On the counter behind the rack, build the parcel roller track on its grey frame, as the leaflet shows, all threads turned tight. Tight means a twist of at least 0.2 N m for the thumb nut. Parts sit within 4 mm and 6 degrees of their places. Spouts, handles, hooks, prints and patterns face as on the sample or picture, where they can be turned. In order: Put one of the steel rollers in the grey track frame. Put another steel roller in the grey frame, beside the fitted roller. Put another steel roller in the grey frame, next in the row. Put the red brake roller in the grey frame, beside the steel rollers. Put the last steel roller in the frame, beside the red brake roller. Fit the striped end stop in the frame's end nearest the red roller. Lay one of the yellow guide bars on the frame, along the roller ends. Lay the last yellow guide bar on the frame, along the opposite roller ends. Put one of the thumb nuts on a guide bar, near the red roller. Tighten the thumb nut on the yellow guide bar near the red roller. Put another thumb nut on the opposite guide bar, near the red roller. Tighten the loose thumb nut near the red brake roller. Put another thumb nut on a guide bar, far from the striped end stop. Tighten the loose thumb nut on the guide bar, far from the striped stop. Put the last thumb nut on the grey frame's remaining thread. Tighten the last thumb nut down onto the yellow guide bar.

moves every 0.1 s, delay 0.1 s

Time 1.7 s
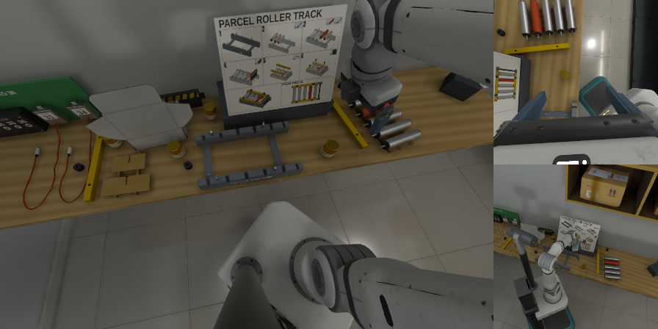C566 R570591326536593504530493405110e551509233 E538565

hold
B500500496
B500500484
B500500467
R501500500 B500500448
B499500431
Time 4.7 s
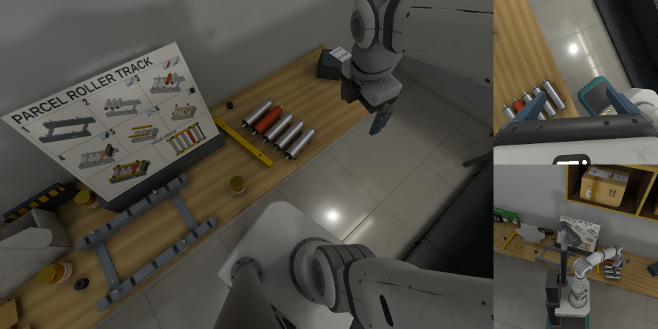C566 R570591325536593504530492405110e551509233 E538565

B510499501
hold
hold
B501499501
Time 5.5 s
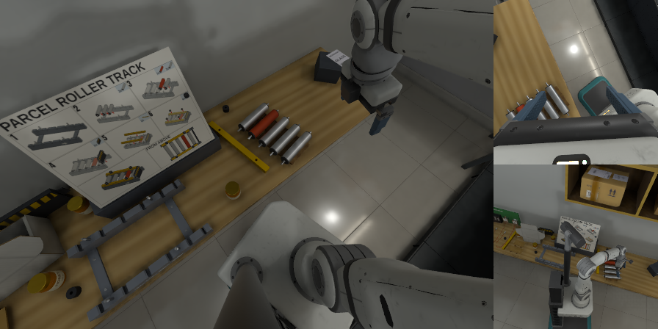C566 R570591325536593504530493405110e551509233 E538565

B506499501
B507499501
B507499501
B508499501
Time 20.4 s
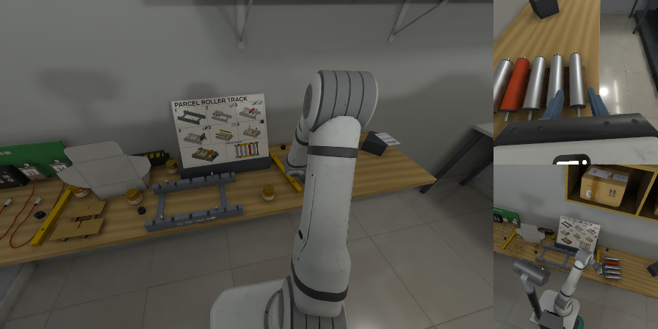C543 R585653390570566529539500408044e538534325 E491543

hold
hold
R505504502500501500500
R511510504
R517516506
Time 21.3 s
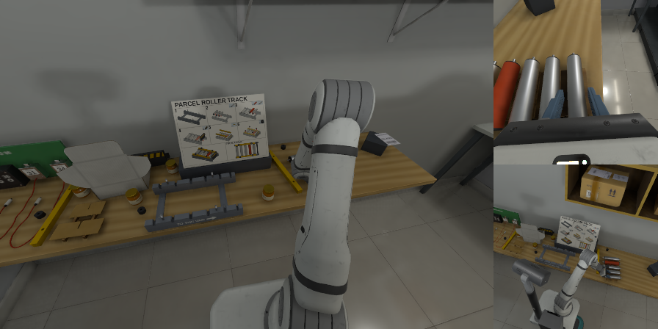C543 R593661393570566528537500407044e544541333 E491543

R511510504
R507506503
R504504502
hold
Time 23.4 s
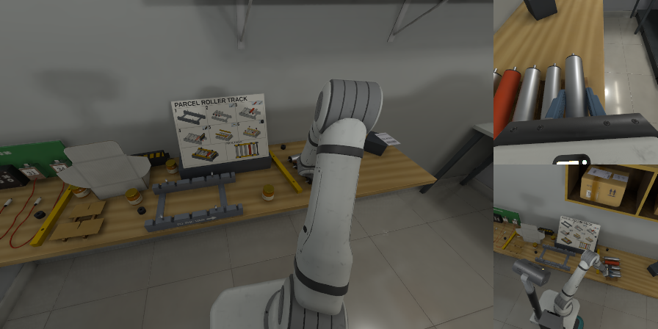C543 R598657395569566529539500408037e546538329 E491543

R448485493499489499500
R446489494499488500500
R446491494500488500500
R445492494500489500500
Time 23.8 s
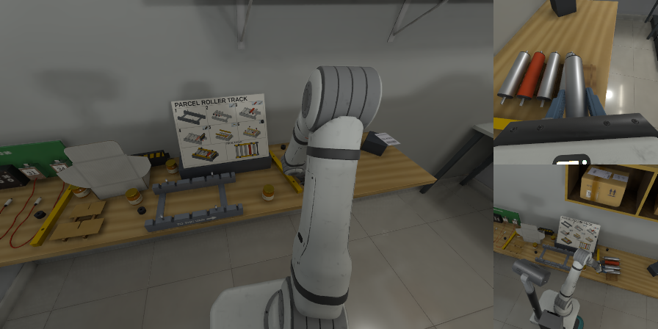C543 R576649393564566539553499415037e535531320 E491543

R445493495500489501500
R445493496500488501500
R445494494500488500500
R444494494500489500500
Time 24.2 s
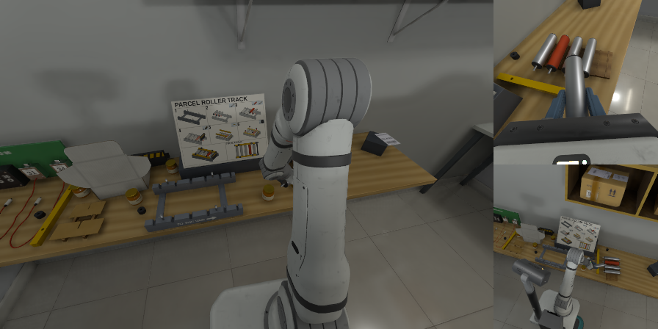C543 R552646390556566550567499426037e526527312 E491543

R444495494500489500500
R444495494500488501500
R444496493500488501500
R444496492500488500500
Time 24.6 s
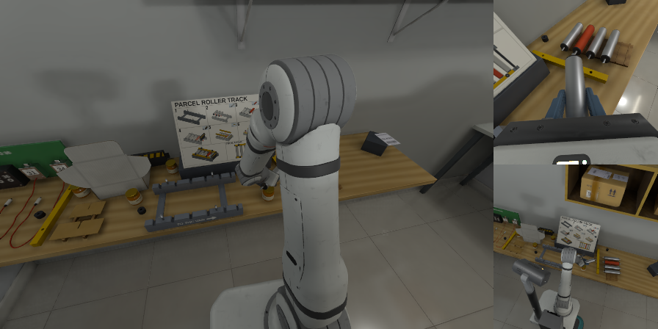C543 R528643388547566559579499438037e517525306 E491543

R444496493500488500500
R444496493500488501500
R444496493500488501500
R444497493500488500500
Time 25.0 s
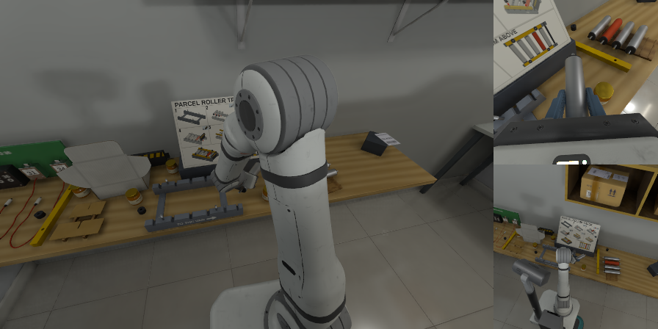C543 R503641384535566566588500453037e510525302 E491543

R444498492500488500500
R443498492500488501500
R443498492500488501500
R444498492500488500500
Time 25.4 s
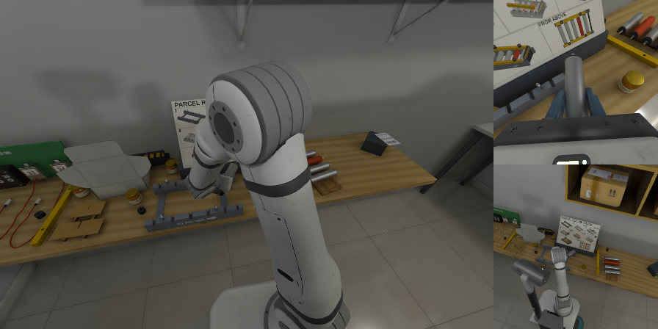C543 R478640381523566572595500470037e503526299 E491543

R444498491500488500500
R444499490500488501500
R444500490500488501500
R444501490500488500500
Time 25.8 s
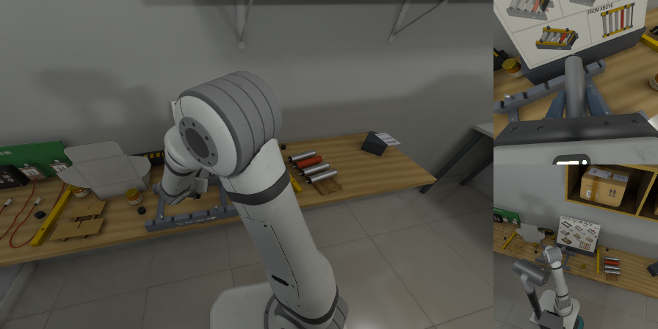C543 R454640377510566575599500487037e494528297 E491543

R444501490501488500500
R444501489501488500500
R444502489500488500500
R446504490500488501500
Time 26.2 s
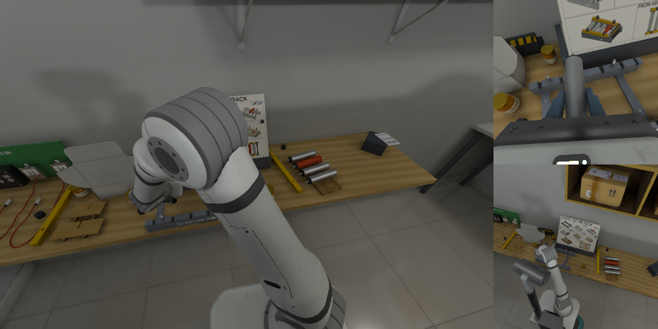C543 R429641373497565576600499505037e485533296 E491543

R454514492500490501500
R466525494500492500500
R482528496500495500500
R495523499
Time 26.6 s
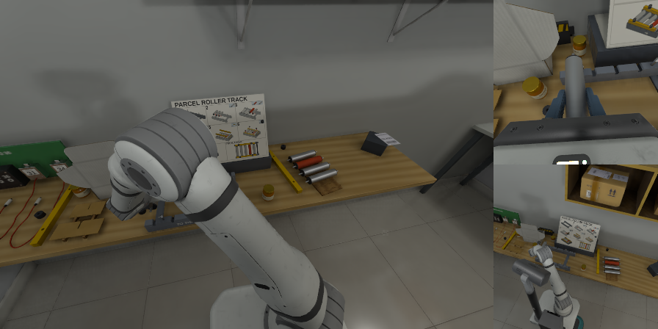C543 R409647369486566574598500520037e474540297 E491543

R500515500
R501509500
hold
R501500500
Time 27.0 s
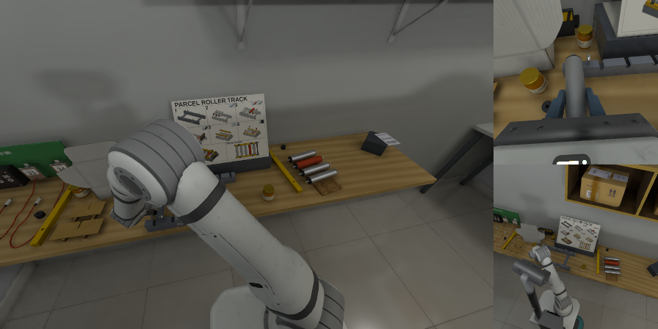C543 R407655369484566574598500521037e470544298 E491543

hold
hold
hold
R500506499
R501512499500501500500
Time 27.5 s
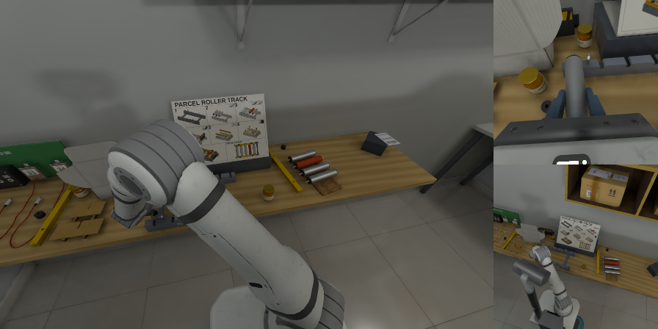C543 R407655369484566574598500521037e470544298 E491543

R501515499
R500514500
R500512500
R500511500
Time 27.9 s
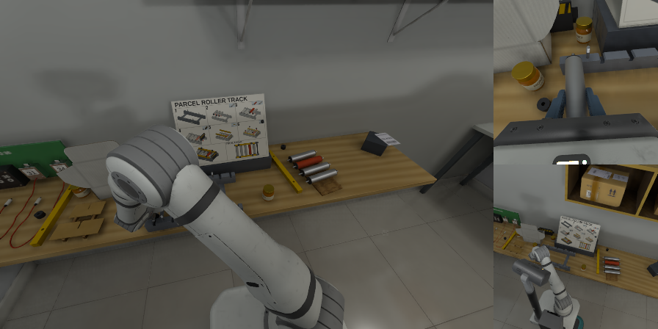C543 R408661369485566574598500520037e467547300 E491543

R500507500
R500505500
hold
hold
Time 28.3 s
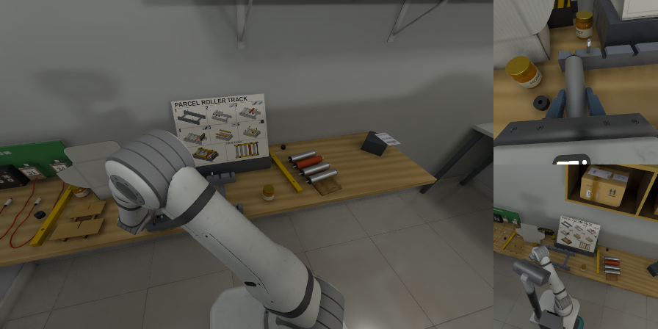C543 R408664369485566574598500520037e465549301 E491543

hold
R500501500500500500510
R500501500500500500507
hold
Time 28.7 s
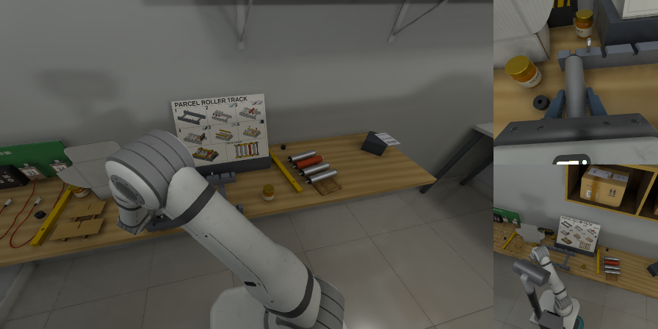C543 R408664369485566574598500520039e465549301 E491543

hold
hold
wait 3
R500492500
R501483500
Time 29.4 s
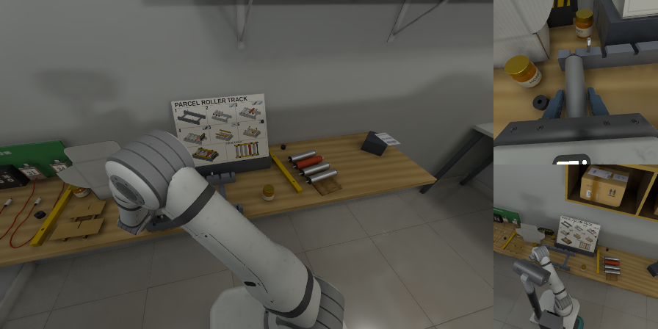C543 R408664369485566574598500520044e465549301 E491543

R505473500500501500500
R510466502501502500500
R527470507501506500500
R544479512501511500500
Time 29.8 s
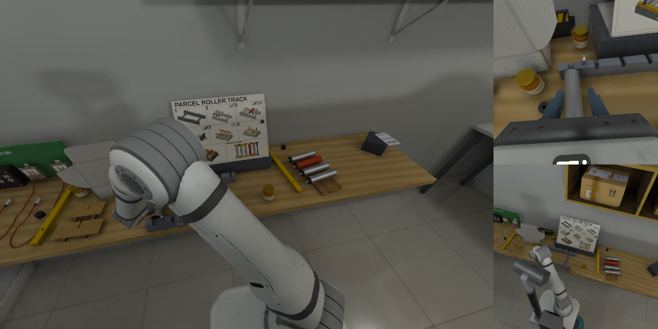C543 R411652369486565575598500518044e471543298 E491543

R552487514502513500500
R554492514502513500500
R554494514502513500500
R555494514501513499500
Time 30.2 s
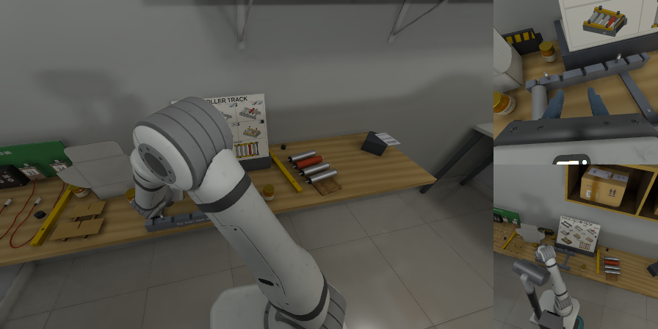C543 R434647375500563577600500499044e481536299 E491543

R555494514501513499500
R554496513501513499500
R554497513502514499500
R554498512501514500500
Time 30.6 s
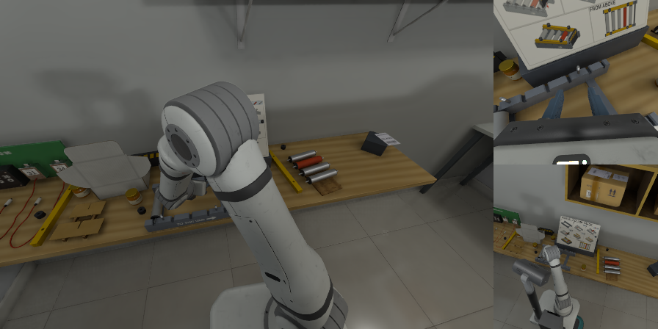C543 R458645381516562577598499480044e489532301 E491543

R555498512501513500500
R555499512501512500500
R554500512501513500500
R554501511500513499500
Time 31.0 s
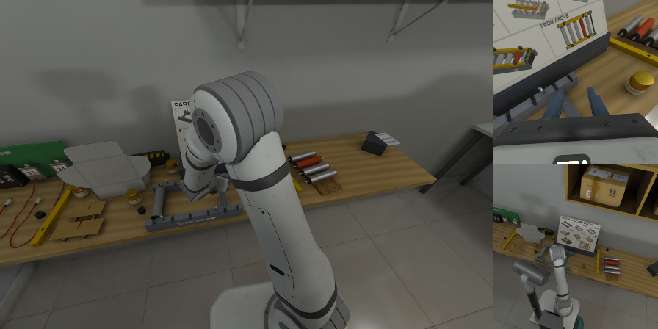C543 R482644386530561573592500462044e497530304 E491543

R554502511500513499500
R554503511500513500500
R554504510499513500500
R554504510499512500500
